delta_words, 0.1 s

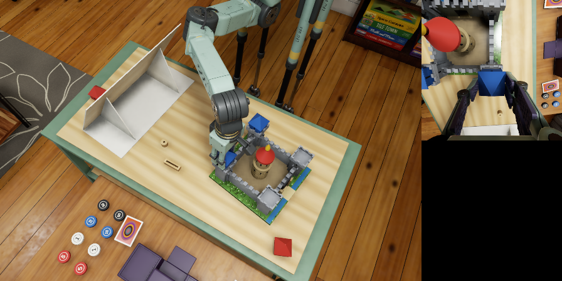R 40 812 393, 0 100 0, -65 0 -76, 48. Base. Camera 985, 0 88 48, 100 0 0

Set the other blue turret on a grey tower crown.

R down 3 close 11 B500500500
